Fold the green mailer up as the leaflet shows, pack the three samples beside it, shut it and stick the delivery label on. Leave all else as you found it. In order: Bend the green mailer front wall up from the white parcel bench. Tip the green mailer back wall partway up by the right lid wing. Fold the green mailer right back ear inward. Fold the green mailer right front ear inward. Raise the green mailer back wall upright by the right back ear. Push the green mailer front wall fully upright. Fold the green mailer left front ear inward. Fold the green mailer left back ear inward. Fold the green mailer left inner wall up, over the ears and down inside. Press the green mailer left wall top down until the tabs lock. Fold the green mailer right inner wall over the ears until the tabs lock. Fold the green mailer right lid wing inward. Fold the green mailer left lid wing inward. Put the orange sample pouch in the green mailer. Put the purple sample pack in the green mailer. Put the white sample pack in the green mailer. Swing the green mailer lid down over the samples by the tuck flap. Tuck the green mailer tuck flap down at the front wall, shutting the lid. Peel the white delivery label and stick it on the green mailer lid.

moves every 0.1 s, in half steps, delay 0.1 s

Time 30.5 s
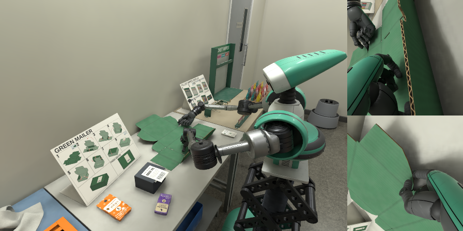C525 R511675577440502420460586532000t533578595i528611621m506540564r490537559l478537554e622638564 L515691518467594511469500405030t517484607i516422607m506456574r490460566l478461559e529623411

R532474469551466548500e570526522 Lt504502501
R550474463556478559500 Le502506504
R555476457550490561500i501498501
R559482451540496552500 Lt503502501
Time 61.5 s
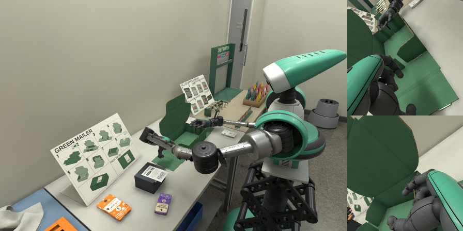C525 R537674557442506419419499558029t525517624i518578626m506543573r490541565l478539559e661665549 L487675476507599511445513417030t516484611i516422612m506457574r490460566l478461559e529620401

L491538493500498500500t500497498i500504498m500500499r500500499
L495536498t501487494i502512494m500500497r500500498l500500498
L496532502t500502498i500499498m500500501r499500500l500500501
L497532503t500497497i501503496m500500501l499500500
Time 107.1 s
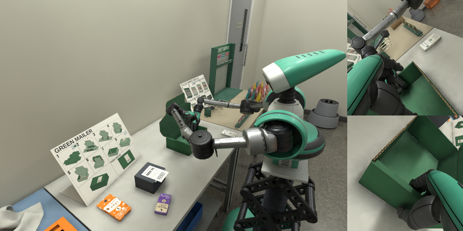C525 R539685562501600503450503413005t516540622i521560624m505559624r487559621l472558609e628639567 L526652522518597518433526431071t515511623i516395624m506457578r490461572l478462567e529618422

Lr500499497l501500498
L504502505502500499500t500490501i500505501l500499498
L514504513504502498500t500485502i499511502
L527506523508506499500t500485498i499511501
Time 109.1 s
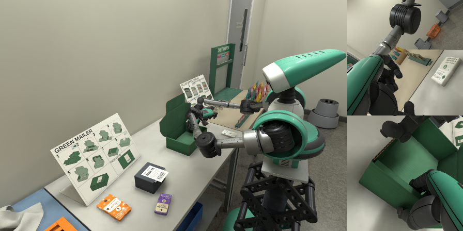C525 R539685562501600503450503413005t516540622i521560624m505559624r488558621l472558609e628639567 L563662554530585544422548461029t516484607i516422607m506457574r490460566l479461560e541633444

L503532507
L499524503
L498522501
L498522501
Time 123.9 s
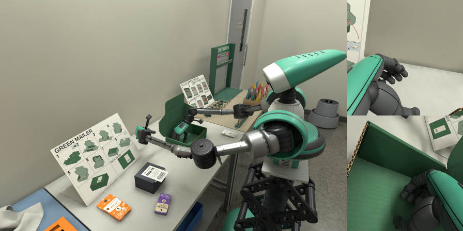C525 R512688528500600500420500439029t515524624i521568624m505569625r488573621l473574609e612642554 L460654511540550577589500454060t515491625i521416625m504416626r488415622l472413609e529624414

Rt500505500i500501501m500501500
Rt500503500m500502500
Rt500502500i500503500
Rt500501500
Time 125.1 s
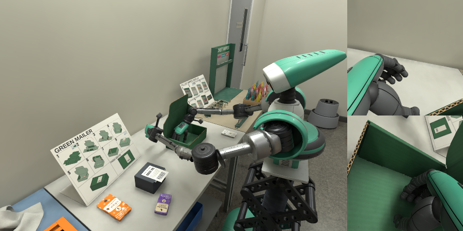C525 R512687528500600501421500439030t515524624i520567625m504571625r488573621l474573609e612642554 L477655514540550577589500454056t515487625i521416625m504416626r488415622l472413609e530622398

Ri501504501 L565504546t501506500e494474502
R502530504 L540496578t502509500e485472546
L510492589t503510500
L482496586t503506500
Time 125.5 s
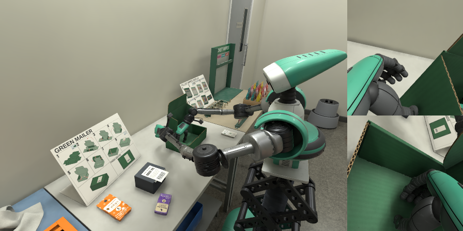C525 R512688528499600501420500439031t515523623i521567624m504570625r488573621l473574609e612642554 L488654525541550577588500453061t513492624i521416625m504416626r488415622l472413609e529618404

L471498569t504503500
L470502548
L480502524t503497500
L495502504t503496501
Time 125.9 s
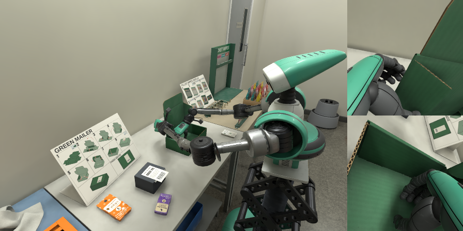C525 R512688528499600500421500439031t515523623i521567624m505570625r488573621l473574609e612642554 L484654535541550576588500452066t515497624i521416625m504416626r488415622l472413609e529621415

L512502477t502494501
L528502438t502494501
L515502409498500501500t501494500
L475498396493500503500e512490416
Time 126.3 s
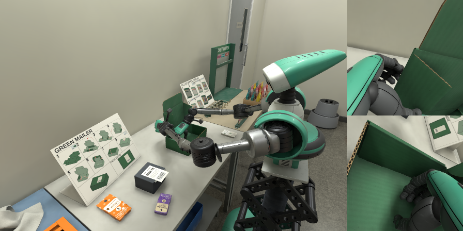C525 R512688528499600500421500439031t515523623i521567624m505570625r488573621l473574609e612642554 L488654524540550577588501453060t517491625i521416625m504416626r488415622l472413609e529618402

L447492403485502506500t499498500e510484441
L448488420477502512500t498501500e506468458
L466488445477500512500e502462473
L482492473485500506500
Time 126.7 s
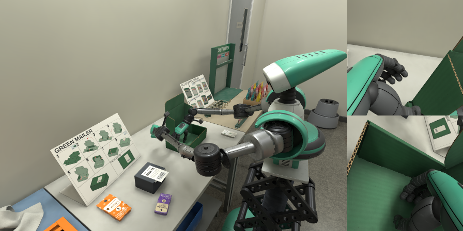C525 R512688528499600500421500439031t515523623i521567624m505570625r488573621l473574609e612641554 L479652506536563569588501453059t516490625i521416625m504416626r488415622l472413609e530612392

hold
hold
hold
hold
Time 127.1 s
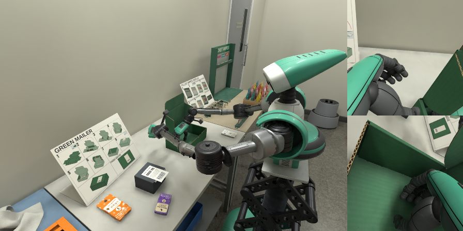C525 R512688528499600500421500439031t515523623i521567624m505570625r488573621l473574609e612641554 L479651505536564568588500453059t516490625i521416625m504416626r488415622l472413609e530611392

hold
L497502503
hold
L497504503
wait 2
R506504499 L484504472493490499500t499503500i500498500m500497500r500498500l500498500
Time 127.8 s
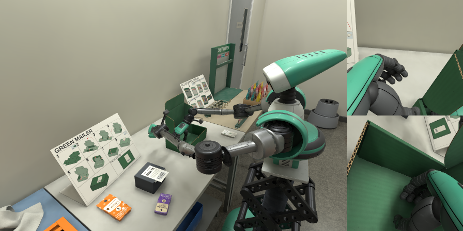C525 R512688528499600500421500439031t515523623i521567624m505570625r488573621l473574609e612641554 L479651505536564568588500453059t516490625i521416625m504416626r488415622l472413609e530611392

R511476500 L472506440483478496500t499508500i500492500m500492500r500492500l501496499
R520440500499504498500 L461506408476466495500t500513500i500487500m500487500r500487500l501491497
R530408504500510500500t500499501i500501500m500501500 L457506390471460493500t500516499i500485500m500484500r500484500l500489495
R544400512500516500500 L455506380467456495500t500515498i500489499m500485499r500486499l499489495e521462454
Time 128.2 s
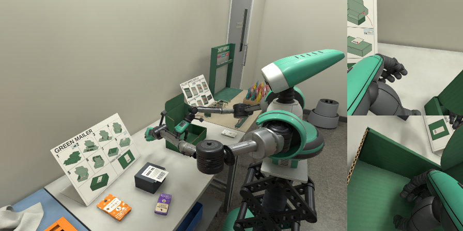C525 R515677528500600500419500442034t515522624i521571625m504571625r488573621l473574609e615639558 L471653488524573564596491474085t515503625i521402626m504403626r487402622l473404607e533604383

R552406519500518500500e541474545 L453506381467456495500i500492498l499492496e519470463
R558414528498522501500e550474546 L449508382466456493500e516480471
R563424534497524503500 L449510382466456493500m500499500l500496498e510486483
R573450547495526509500 L449510381466456493500e508490488
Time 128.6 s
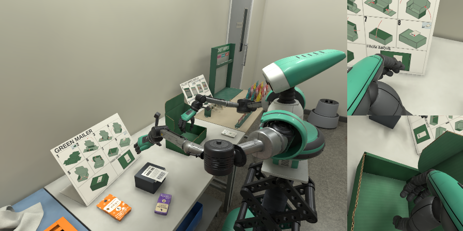C525 R527659534498600500411498455035t515522625i521571625m504572625r488573621l473574609e626635568 L460655463509585551598484508096t515512623i521395624m504394625r487394621l472396603e537599376

R582472558495528513500 L449508382466456493500e500490500
R588488567493530514500 L449506382466456493500e495490509
R585494572492530517500 L450508384466456493500e495490513
R579490577493528514500 L448510383466456493500e487492525
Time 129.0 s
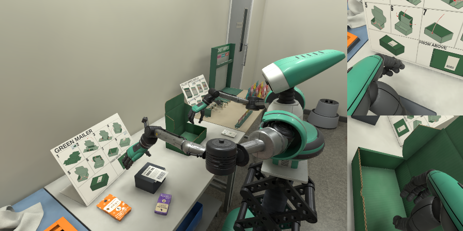C525 R541655545488599498405488472035t515522625i521571625m504572625r488573621l473574609e651634576 L451656440501594535591484538096t515512623i521394624m504394625r487394621l472396602e537598377

R571484578496528511500 L448510383466456493500e481494537
R562480582499528507500 L448512383466456493500e480500544
R557478587501530506500 L447516388467458495500e472504558
R555478587501530506500 L458540407472464495500
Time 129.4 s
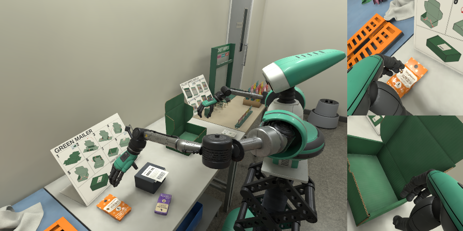C525 R557650565479598500402479496035t515522625i521571625m504572625r488573621l473574609e674621577 L439659412499599510571494570096t515512623i521394624m504394625r487394621l472396602e533597385

R552476586499528507500 L469562433479474496500
R544478572498522505500 L484580463488486497500
R534484553500518504500 L494578487
R519492529 L500552500
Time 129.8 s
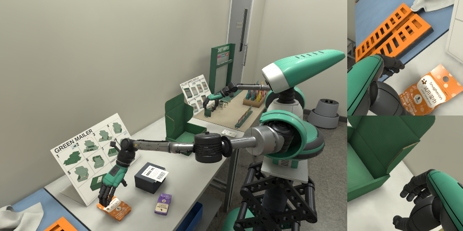C525 R565646579475597502404475511035t515522625i521571625m504572625r488573621l473574609e687604575 L434671402500600500562500579096t515512623i521394624m504394625r487394621l472396602e529604394

L501520502
R501500502
hold
hold
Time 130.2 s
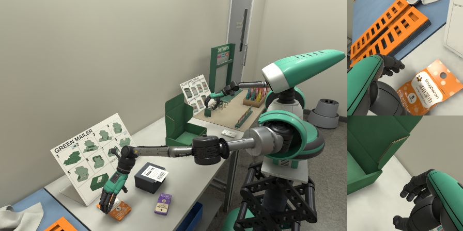C525 R567646581474597504404474514035t515522625i521571625m504572625r488573621l473574609e687602574 L434675402500600500562500579096t515512623i521394624m504394625r487394621l472396602e529606395

hold
L502500499
R502500499 L504498498
hold
hold
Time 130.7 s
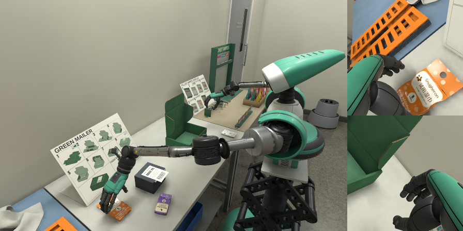C525 R567646581474597504404474514035t515522625i521571625m504572625r488573621l473574609e687602574 L435675402500600500562500579096t515512623i521394624m504394625r487394621l472396602e529605394

hold
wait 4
L500520500
L500542500500502500500
R499500498 L500554500500504500500
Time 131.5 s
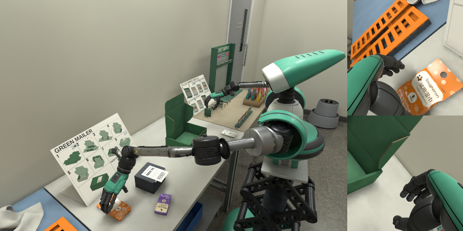C525 R567646581474597504404474514035t515522625i521571625m504572625r488573621l473574609e687602574 L435677402500600500562500578096t515512623i521394624m504394625r487394621l472396602e529607395

L499548498
L502538499500502500500
L502526499
L502514499
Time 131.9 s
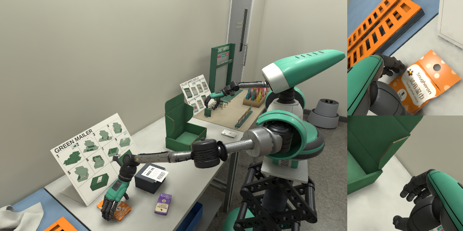C525 R567646581474597504404474514035t515522625i521571625m504572625r488573621l473574609e687602574 L435686402500600500564500577096t515512623i521394624m504394625r487394621l472396602e529611397

L502512499502500499500
R497500499
hold
Lm500501502
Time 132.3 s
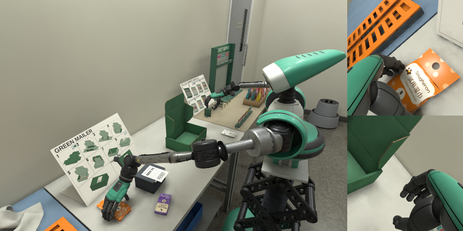C525 R567646581474597504404474514035t515522625i521571625m504572625r488573621l473574609e687602574 L435687402499600499563501577096t515513623i521394624m504393624r487394621l472396602e529612397

Lt500497501i500501501m500504502r500502500
L500506500t500490501i500510501m500507501r500506500l500503502
L499502498t500490501m500506500
L500500500r500506500l500503502
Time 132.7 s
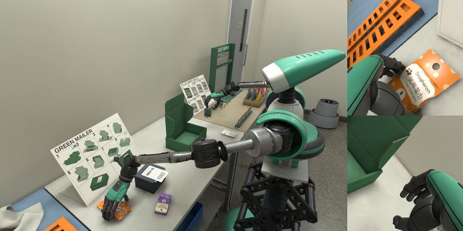C525 R567646581474597504404474514035t515522625i521571625m504572625r488573621l473574609e687602574 L435687402499600499563501577090t515504624i521403625m504395625r488399621l472398604e529612397

Lt500494500i500505500m500507501r500506500l500504502
Lt500493500i500507500m500507501r500506500
Lt500493500m500507501r500506500l500504502
L502502499t500493500i500506500m500506500r500506500l500505502
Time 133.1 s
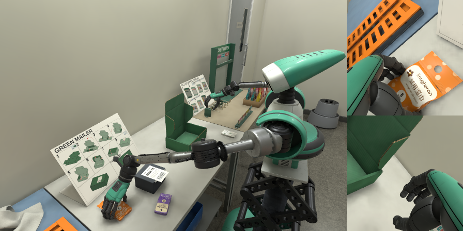C525 R567646581474597504404474514035t515522625i521571625m504572625r488573621l473574609e687602574 L435686402500600500564500577077t515497624i521410625m504400625r488406621l473404606e529611397

Lt500493500i500507500m500506500r500506500l500505502
Lt500493500r500506500
Li500507501m500506501r500506500l500505501
Lt500495501m500506501r500506500l500507501
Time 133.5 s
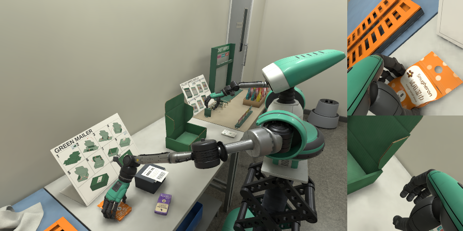C525 R567646581474597504404474514035t515522625i521571625m504572625r488573621l473574609e687602574 L435686402500600500564500577068t515492624i521414625m504405625r488413621l473409609e529611397

Lt500495500i500506500r500505500l500507501
Li500504500m500505500r500505500l500506500
Li500504500m500505500r500505500l500505500
Lt500495500i500505500r500505500l500504500
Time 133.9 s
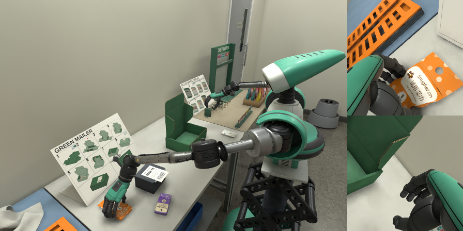C525 R567646581474597504404474514035t515522625i521571625m504572625r488573621l473574609e687602574 L435686402500600500564500577062t515490624i521416626m504411625r488418621l473419609e529611397

Lm500505500r500505500l500505500
Lm500505500r500505500l500505500
Lt500495500m500505500r500505500l500504500
Li500505500m500505500r500505500l500505500
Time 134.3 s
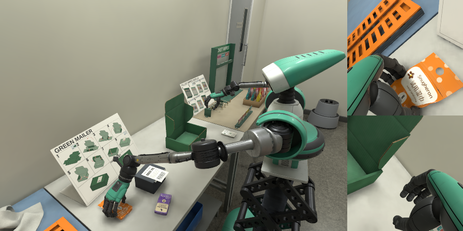C525 R567646581474597504404474514035t515522625i521571625m504572625r488573621l473574609e687602574 L435686402500600500564500577058t515490624i521417626m504415625r487422621l472424609e529611397

Lm500505500r500505500l500505500
Lt500495500m500505500r500505500l500505500
Lt500499500i500505500m500505500r500505500l500505500
Lm500505500r500505500l500505500
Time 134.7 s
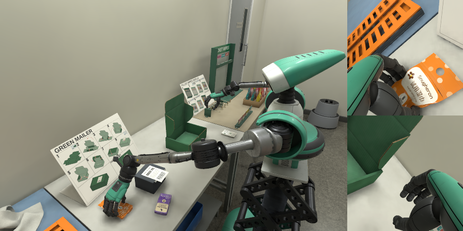C525 R567646581474597504404474514035t515522625i521571625m504572625r488573621l473574609e687602574 L435686402500600500564500577055t515490624i521419626m504420625r487426622l472431609e529611397

Lm500505500r500505500l500505500
Lt500498500i500505500m500505500r500506500l500505500
Li500505500m500505500r500506500l500505500
Li500505500m500505500r500506499l500506500
